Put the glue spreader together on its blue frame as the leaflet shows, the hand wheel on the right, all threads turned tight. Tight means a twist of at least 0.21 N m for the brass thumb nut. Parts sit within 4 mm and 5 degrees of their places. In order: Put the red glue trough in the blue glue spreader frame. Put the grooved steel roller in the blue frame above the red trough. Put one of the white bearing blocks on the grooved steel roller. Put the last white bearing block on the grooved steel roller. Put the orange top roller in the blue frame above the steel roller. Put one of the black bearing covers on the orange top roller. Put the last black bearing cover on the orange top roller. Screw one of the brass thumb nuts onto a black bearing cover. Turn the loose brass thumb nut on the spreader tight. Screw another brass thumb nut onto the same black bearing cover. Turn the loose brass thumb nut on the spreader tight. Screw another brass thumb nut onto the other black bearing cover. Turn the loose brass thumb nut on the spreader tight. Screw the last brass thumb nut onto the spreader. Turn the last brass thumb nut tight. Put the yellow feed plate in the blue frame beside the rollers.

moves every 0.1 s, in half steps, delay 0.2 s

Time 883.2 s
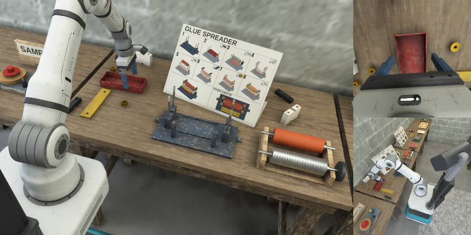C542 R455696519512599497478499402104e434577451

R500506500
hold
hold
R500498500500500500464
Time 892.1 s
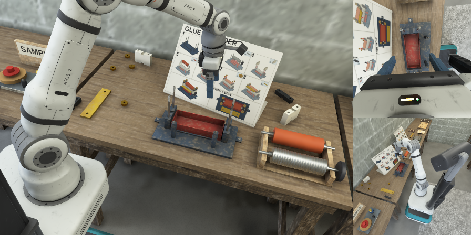C542 R534646452512599497472500404092e456554403

hold
hold
hold
hold
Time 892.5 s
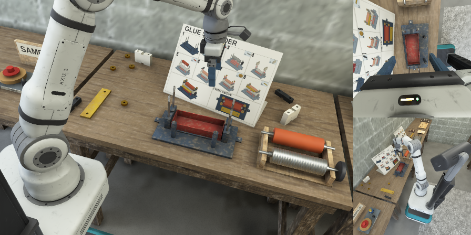C542 R534639452512599496472500404092e454553403

hold
B500500497
B499500491
B499500483
B499500473
R500500498 B499500463
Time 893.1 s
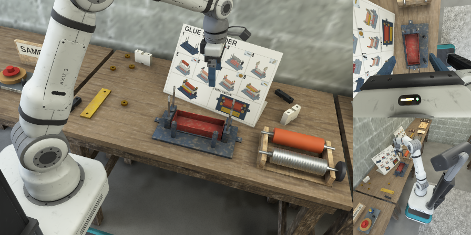C542 R534640452512599496472500404092e455553403

B498500454
R500500498 B497499446
B497499438
R502500498 B497498428
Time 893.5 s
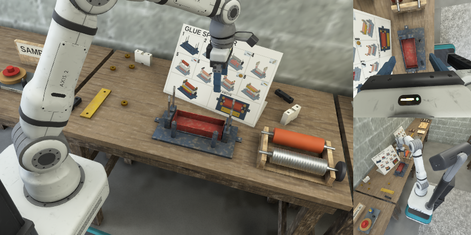C542 R539640442511599495465500406092e457553398

B498498421
R500500498 B497497413
B496497405
R499498496 B496496398
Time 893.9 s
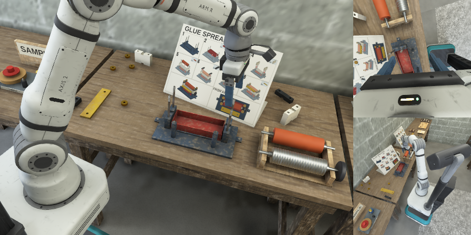C542 R547640426511599494455500411092e460553393

R502500498502502500500 B496494395
R504502501 B495494388
B496493381
R498498498 B497490379
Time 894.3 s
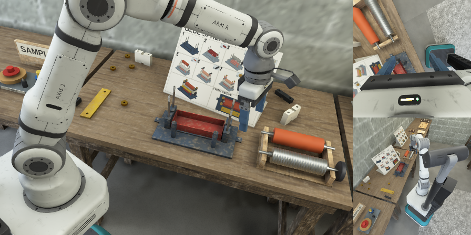C542 R556640398509599493438500421092e463553382

B496491375
B495491372
B498487374
B500485377
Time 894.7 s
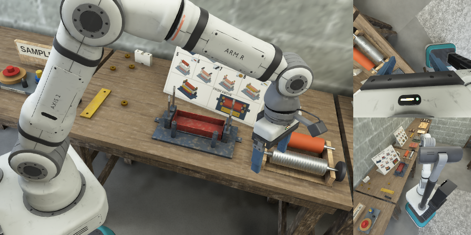C542 R557640356507599490419500442092e464554365

B497489378
B498487378
B502481391
B498486400
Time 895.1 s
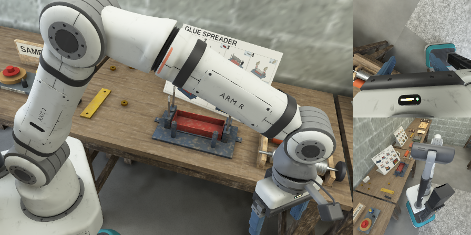C542 R546639315505599489406501467092e461553348

B495488397
B496482403
B494481401
B492483395
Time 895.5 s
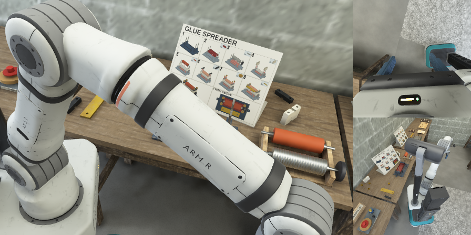C542 R534638287502599488401501488092e459553340

R488488508 B496478402
B497475416
B494480425
B495478427
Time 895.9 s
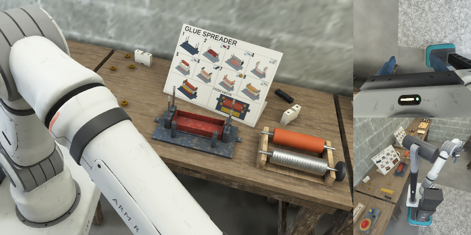C542 R513638259499599488401501511092e451553329

R500498500 B496474441
B494476446
B493476445
R497494504 B494474449
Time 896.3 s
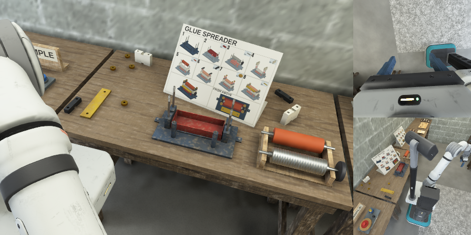C542 R496640242497599489404500527092e446553322

B495473451
B497473455
B499472465
R502500500500498500500
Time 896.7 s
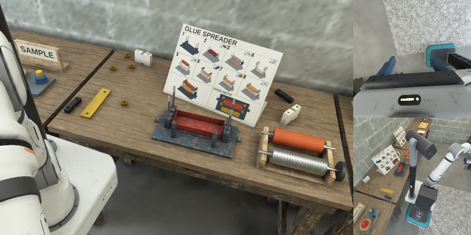C542 R484640236496599489407500536092e441554320

B501472488
B502472498
R500500500 B504472508
B507472519
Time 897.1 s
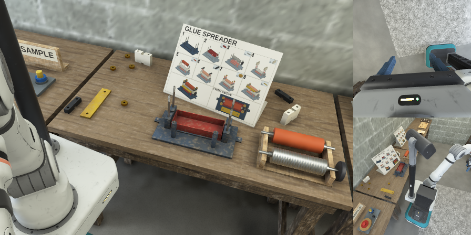C542 R477639233496599489408500540092e439553318

R504500501 B509472533
B510472549
R502500502 B511473563
R502500502 B513473575
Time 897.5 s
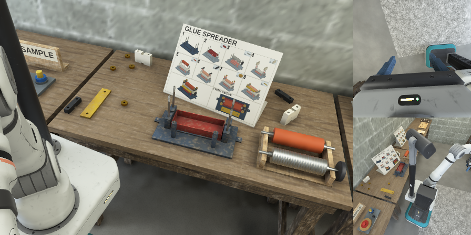C542 R481640234496599489408500538092e442553318

B515474588
B516475602
R502500500 B517476614
R500500500 B518478623
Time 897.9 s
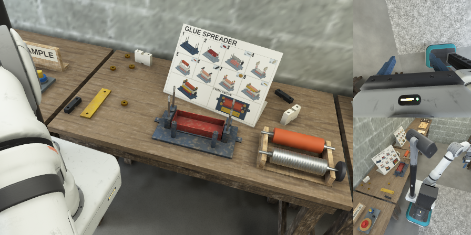C542 R494639239497599489405500531092e447553320

R504500503500498502500 B519479631
R504502503 B517479638
B517482642
B517485643
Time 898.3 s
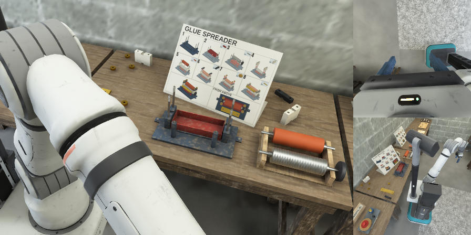C542 R521640254498599488401500514092e460553325

B517487650
B518489652
B521494651
R508500512 B518492650
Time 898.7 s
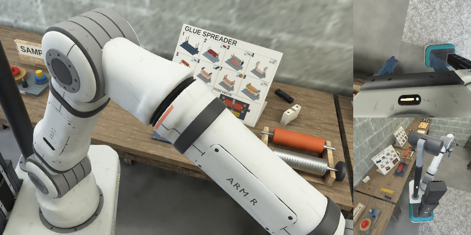C542 R548640280501599488401499489092e473554335

B515493650
B518501634
B518503629
B517502630
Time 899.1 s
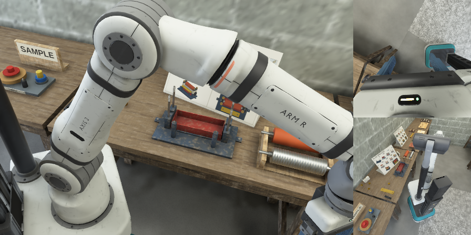C542 R575639324505599489409500459092e488553356

B521508619
R501502513 B520510609
B514505602
B517511586
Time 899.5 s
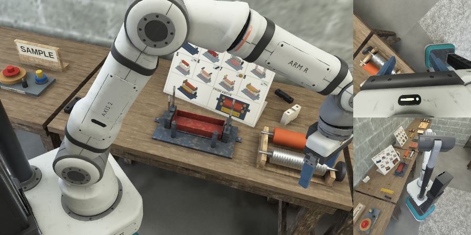C542 R585639364507599491422500438092e492553371

R499500506 B517516568
B513512562
R502498480502502500500 B512514557
B512519539
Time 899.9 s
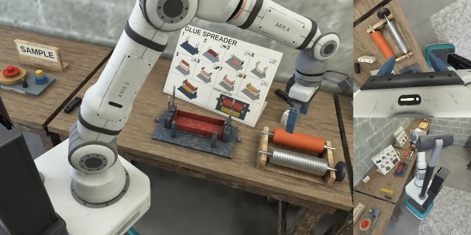C542 R586640407509599492440499420092e495553387

R498502510 B508517538
B506518536
B504521526
B501521524
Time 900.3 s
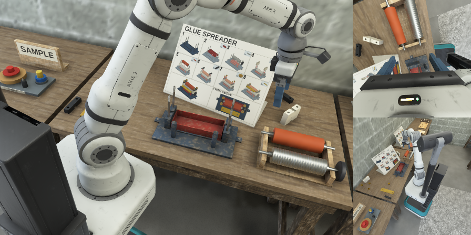C542 R583640432510599494453499412092e495554400

B499521522
B498522515
hold
R500500498
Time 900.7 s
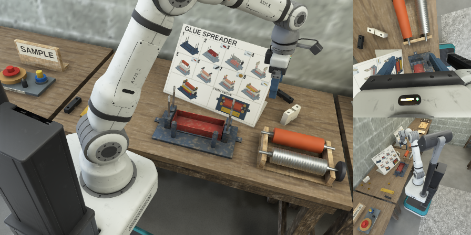C542 R581640441511599494458499409092e495553405

hold
hold
hold
hold
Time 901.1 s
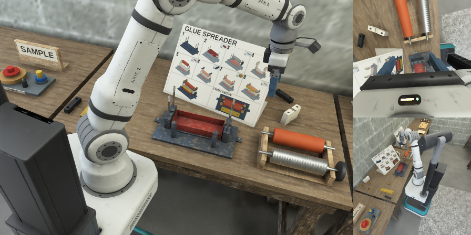C542 R580640442511599495459500409092e495553405

R508508493500500500484 B500500500
R516516483
R530530474502498502500
R539538459502496502500
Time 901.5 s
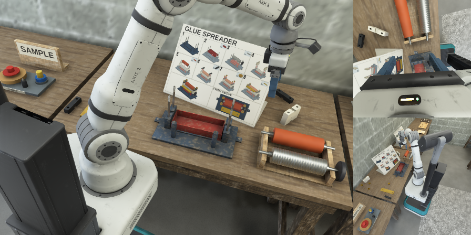C542 R581640442511599495459500409087e495554405

R550548447503494505500
R559556443503492505500
R565560436503492505500
R563558434503492505500
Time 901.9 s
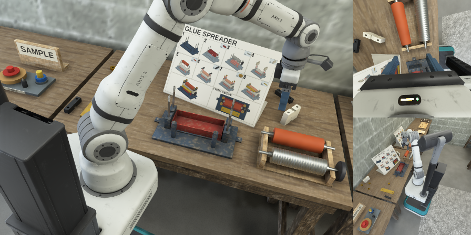C542 R590649433508600496462500408076e503557404

R563560435501492506500
R562562437501492506500
R559566441503494505500
R555568444503494505500
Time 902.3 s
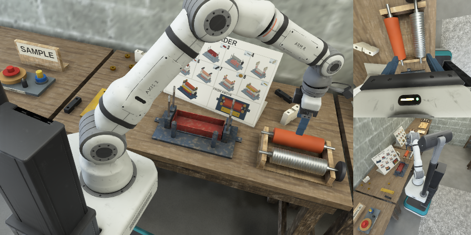C542 R603661419504600498467500406076e516565400

R542566456502494502500
R529558471500496502500
R515544485500498500500
R506532493
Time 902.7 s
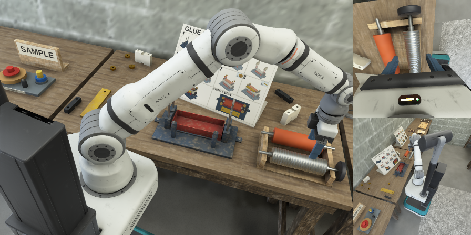C542 R614677409500600500471500404076e530578396

R502520498
R500510502
hold
hold
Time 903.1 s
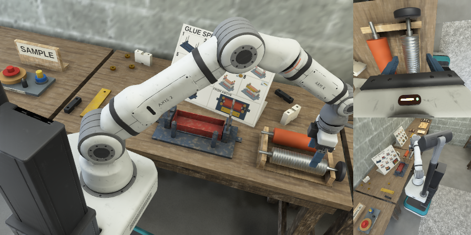C542 R615681408500600500472500404076e532580396

hold
R491512504
R482526506
R475538511
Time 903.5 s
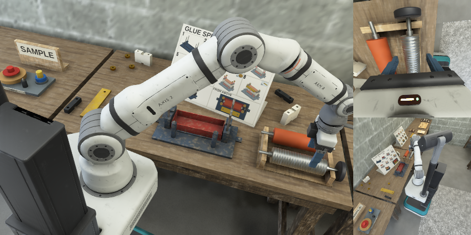C542 R614682408500600500472500404076e533580396

R476540509
R482538506
R493532503
R500524500
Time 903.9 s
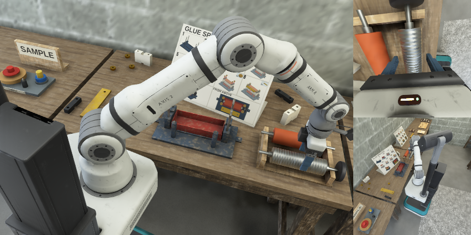C542 R610689410500600500472500404076e532580397

R500516500
hold
hold
R500500500500498500468
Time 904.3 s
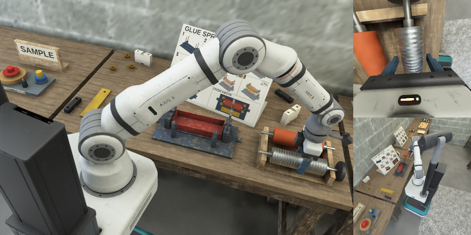C542 R609694410500600500472500404076e534582397

hold
hold
hold
hold
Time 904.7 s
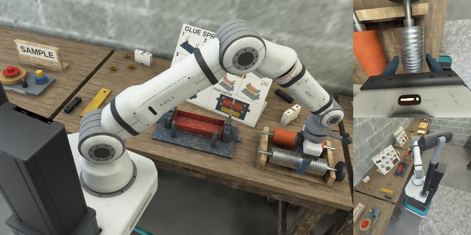C542 R609694410500600500472500404065e534582397

hold
hold
hold
R500484500
R500468500
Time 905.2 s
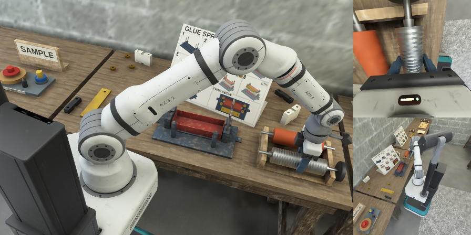C542 R609694410500600500472500404055e534582397

R502438500
R496416501
R469402504
R437406509
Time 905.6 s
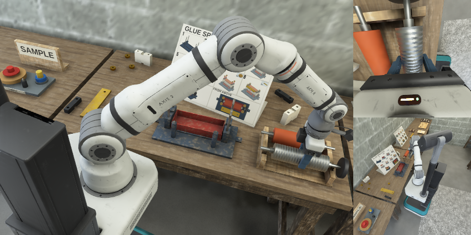C542 R609685410500600500472500404055e530578397

R410420518
R401436526
R395448531
R395450535
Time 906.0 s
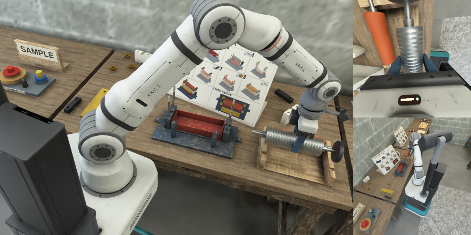C542 R594670413500600500472500404055e515564397

R395454541
R396456546
R398460550500500502500
R399462554
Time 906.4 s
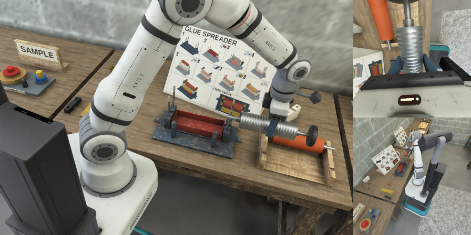C542 R575663420500600500472500404055e501555398

R401466561
R402468565
R404470568
R407474572
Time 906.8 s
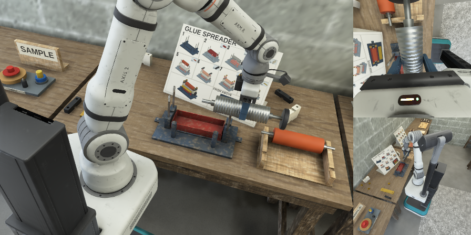C542 R555656431500600500472500404055e485549398

R412482578
R420494579
R437528566
R460562547
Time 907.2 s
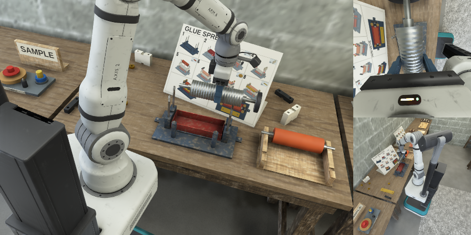C542 R536653446500600499472499404055e474546398

R481592525
R494602509
R498594500
R498574498
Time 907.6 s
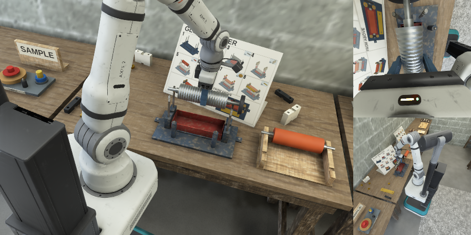C542 R529668455500600500472500404055e476547405

R498548500
R498530500
R500514500
R500506498
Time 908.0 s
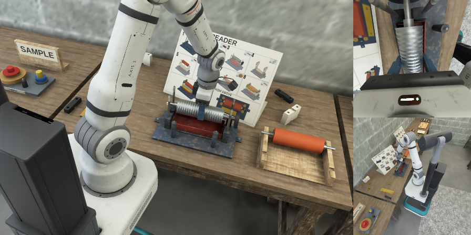C542 R529683455499600500472500404055e485552413

hold
hold
R500494500
hold
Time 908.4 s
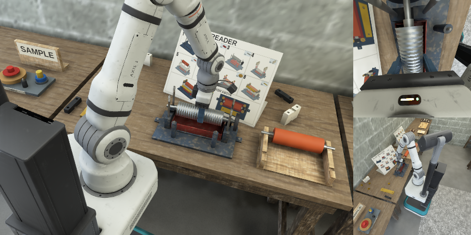C542 R529685455499600500472500404055e487553415

hold
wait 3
R497494495
R495496493500500498500
R495498493
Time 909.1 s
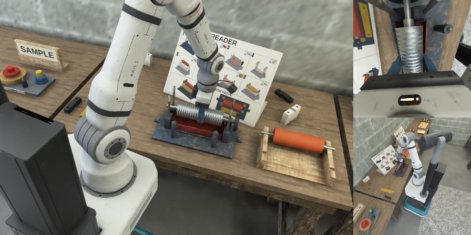C542 R529685454499600500472500404055e487553415

R499498496
R500502498
R500506500
R498508500
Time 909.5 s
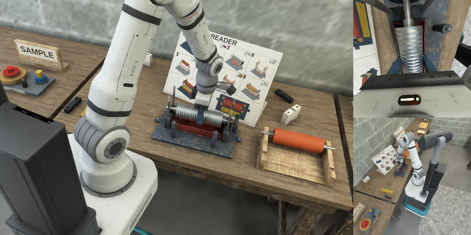C542 R528687454500600500472500404055e488553415

R498506500
R500504498
R500502498
R500500500
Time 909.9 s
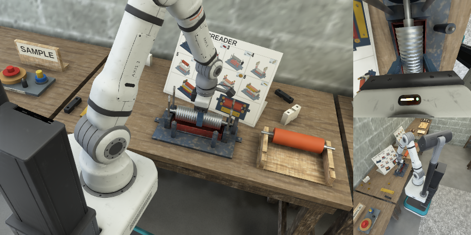C542 R528689454500600500472500404055e489555417

R498498500
hold
hold
hold
